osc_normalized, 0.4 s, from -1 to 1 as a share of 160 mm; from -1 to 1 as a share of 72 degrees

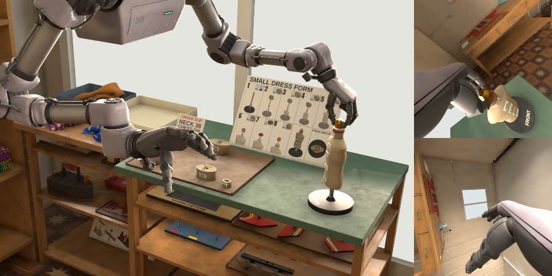R 381 -297 401, 80 -51 -32, 58 49 65, 96, tips 15 -12 123, 26 105 124, 5 106 125, -16 106 122, -40 102 103. L 459 452 290, 0 2 -100, -100 7 0, 19, tips 15 -31 123, 22 -67 125, 5 -64 124, -12 -42 56, -28 -40 51. Base. Camera 937 -1163 896, -47 80 -38, 86 52 2

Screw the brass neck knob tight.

[0.000, 0.000, 0.000, 0.000, 0.000, 0.000, -1.00, 0.000, 0.000, 0.000, 0.000, 0.000, 0.000, 0.000, 0.000, 0.000, 0.000, 0.000, 0.000, 0.000, 0.000, 0.000, 0.003, 0.001, 0.000, -0.002, 0.002, -0.655, 0.93, 0.000, 0.000, 0.000, 0.000, 0.000, 0.000, 0.000, 0.000, 0.000, 0.000, 0.000, 0.000, 0.000, 0.000, 0.000, 0.000, 0.000, 0.000]
